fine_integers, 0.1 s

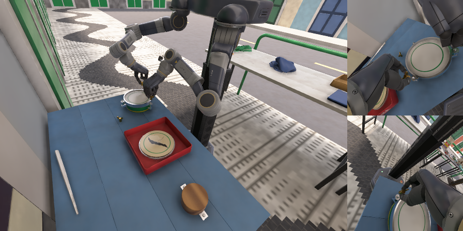R 367 -113 101, 0 0 -100, -99 12 0, 1, tips 15 34 124, 17 57 126, 7 45 63, -10 42 57, -22 42 51. L 377 57 103, 0 0 -100, -100 7 0, 1, tips 16 -35 123, 16 -58 125, 6 -45 63, -10 -43 56, -22 -42 51. Base. Camera 639 747 577, -40 -66 -64, -88 47 7
36708,-11325,10120,20845,-23470,-29,144,1490,3432,12383,1729,5664,12550,671,4489,6263,-965,4165,5652,-2175,4172,5108,37746,5706,10297,21374,-22998,-27,138,1571,-3496,12347,1627,-5766,12465,630,-4502,6306,-988,-4324,5599,-2233,-4198,5146,0,0,0

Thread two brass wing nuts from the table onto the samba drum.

37452,-10712,10267,23503,-20856,-32,0,1765,5033,11865,1894,4028,11843,671,4495,6238,-1019,4222,5595,-2130,4137,5131,37734,5733,10300,21374,-22997,-31,0,1693,-4121,12165,1699,-5248,12290,620,-4497,6376,-996,-4335,5579,-2202,-4195,5168,2,11,-2
